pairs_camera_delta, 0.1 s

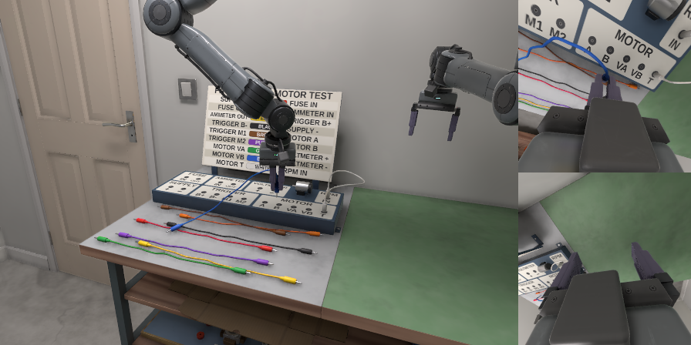R 509 -116 1000, -2 93 36, 86 20 -47, 94. L 51 34 954, 1 86 51, 100 3 -8, 12. Base. Camera 1353, 1 -94 -34

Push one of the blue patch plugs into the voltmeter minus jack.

R: position x=+0 y=+0 z=+0 | L: position x=-5 y=-12 z=+44 rotation rx=+11.7 ry=+7.7 rz=+1.1 grip=-11 | base forward=+0 left=+0 turn_left=+0.0
